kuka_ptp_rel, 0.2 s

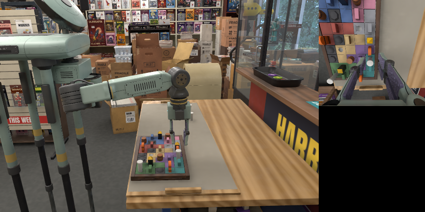R joints 87 106 -81 99 -73 95 -75, 641 -287 106, 2 0 -100, 100 -1 2, 34. Torso joints 618. Base. Camera 565 -1132 550, 0 94 -34, 100 -1 -2

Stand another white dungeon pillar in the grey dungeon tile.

PTP_REL {A1 -4.22, A2 1.01, A3 0.13, A4 2.98, A5 1.23, A6 -0.78, A7 7.22}
